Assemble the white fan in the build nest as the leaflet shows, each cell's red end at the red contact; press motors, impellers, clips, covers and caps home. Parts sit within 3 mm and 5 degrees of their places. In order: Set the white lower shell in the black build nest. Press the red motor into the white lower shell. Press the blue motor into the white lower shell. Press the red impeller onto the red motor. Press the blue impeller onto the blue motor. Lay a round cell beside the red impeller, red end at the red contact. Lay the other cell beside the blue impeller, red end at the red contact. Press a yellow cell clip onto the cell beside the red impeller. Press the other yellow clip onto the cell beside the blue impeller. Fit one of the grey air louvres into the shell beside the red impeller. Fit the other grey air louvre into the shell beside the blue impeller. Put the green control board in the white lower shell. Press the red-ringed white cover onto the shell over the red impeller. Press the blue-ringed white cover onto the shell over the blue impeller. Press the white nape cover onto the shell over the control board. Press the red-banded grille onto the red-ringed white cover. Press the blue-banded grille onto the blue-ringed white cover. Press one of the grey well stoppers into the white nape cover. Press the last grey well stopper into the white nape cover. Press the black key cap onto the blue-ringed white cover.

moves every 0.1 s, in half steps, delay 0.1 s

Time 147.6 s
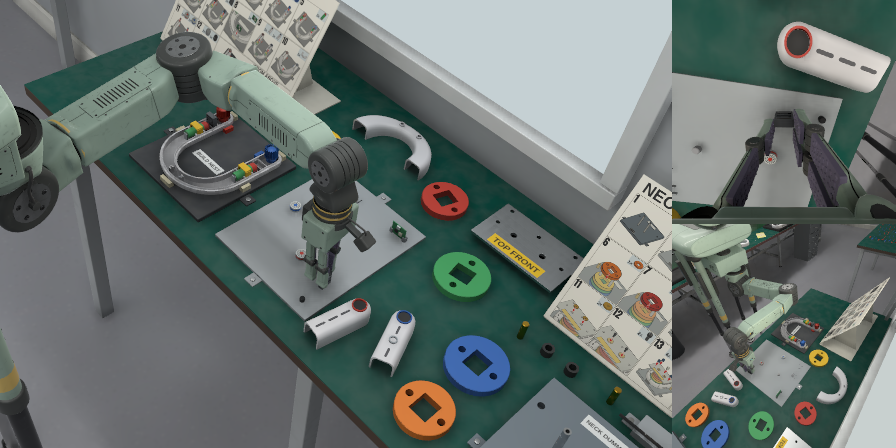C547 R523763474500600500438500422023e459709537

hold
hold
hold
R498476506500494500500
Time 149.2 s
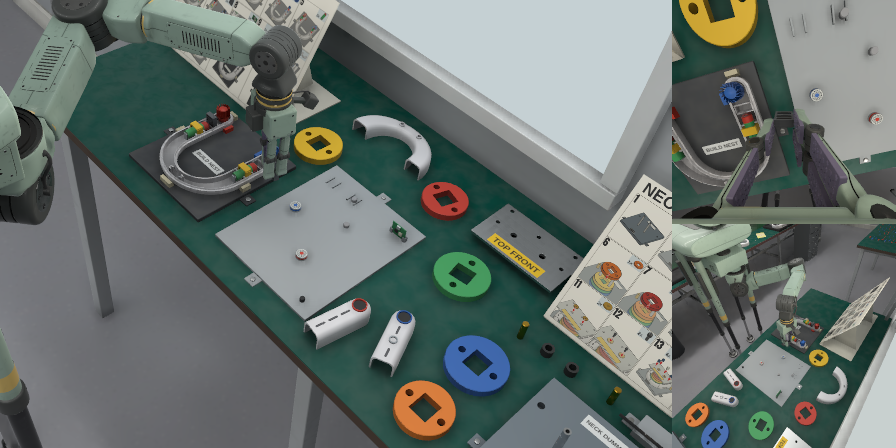C547 R496752530501600500552499415023e412702558

R470526564501468503500
R485522535502484501500
R495510513
R500504500
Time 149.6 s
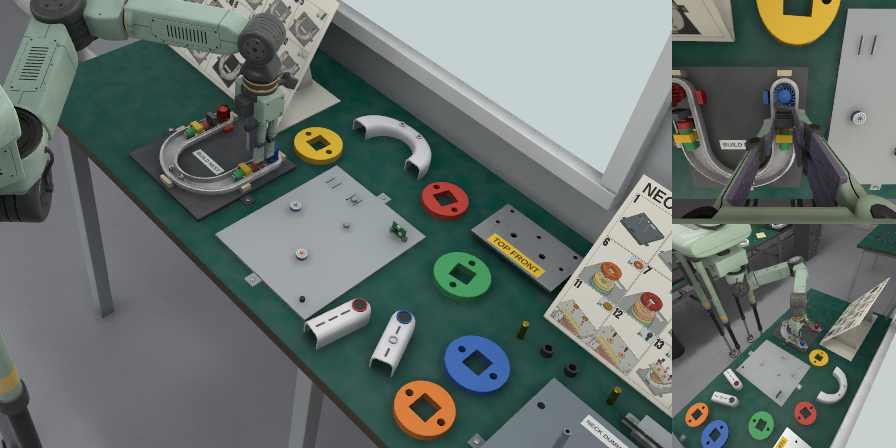C547 R490756542500600500568500427023e402704559

R501502498500500500500
hold
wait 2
R502502501
R502510501
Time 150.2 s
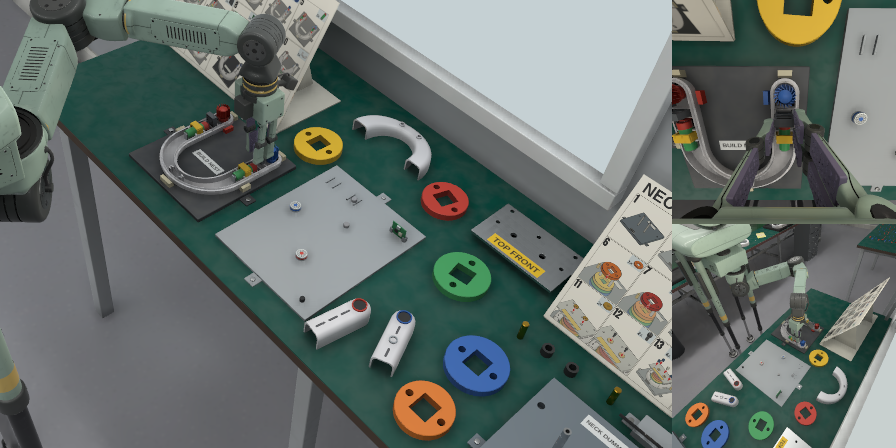C547 R490757542500600500568500427023e402704559

R500518500
R500522500
R500520500
R500512500
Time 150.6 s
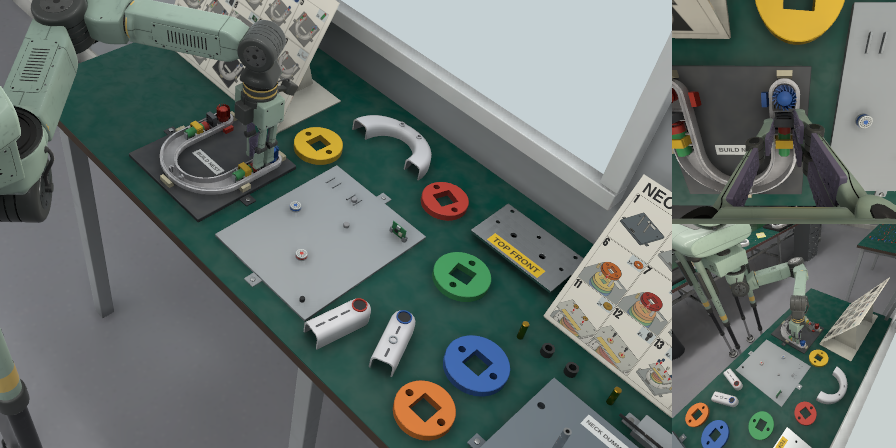C547 R490760542500600500568500427023e402706560

hold
hold
R500500500500500500510
hold
hold
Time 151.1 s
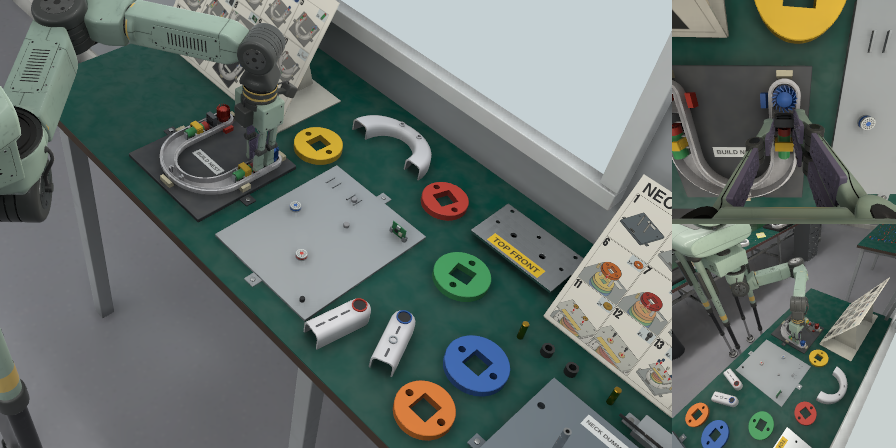C547 R490761542500600500568500427024e402706560

hold
hold
hold
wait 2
R502472501
